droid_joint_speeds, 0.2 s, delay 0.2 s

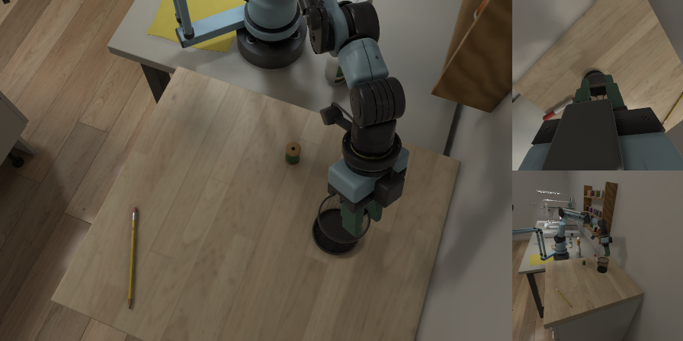R joints 9 20 90 0 69 -24, 503 -86 153, 35 -7 -94, 23 -96 15, 31. Camera 624 -294 809, -35 14 -93, 40 92 -1

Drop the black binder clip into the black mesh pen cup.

[0.00, 0.01, 0.23, 0.00, 0.00, 0.00, 1.00]
